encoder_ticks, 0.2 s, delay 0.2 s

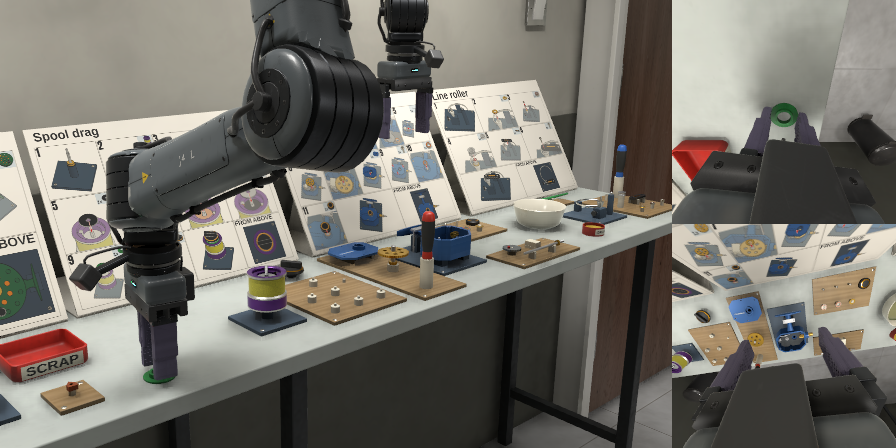R joints 84 62 -110 115 -67 -13 141, 379 -320 1033, 0 0 -100, 0 -100 0, 94. L joints -34 10 7 106 -36 -69 -66, 199 296 821, -1 0 -100, -98 18 1, 36. Torso joints 619. Camera -637 734 1254, 72 -64 -27, -66 -75 0
3002,2750,792,3354,1280,1898,3651,94,1660,2161,2131,3257,1634,1259,1294,36,619

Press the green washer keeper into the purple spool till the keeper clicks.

3002,2750,792,3354,1280,1898,3651,94,1659,2165,2128,3252,1639,1266,1294,0,619
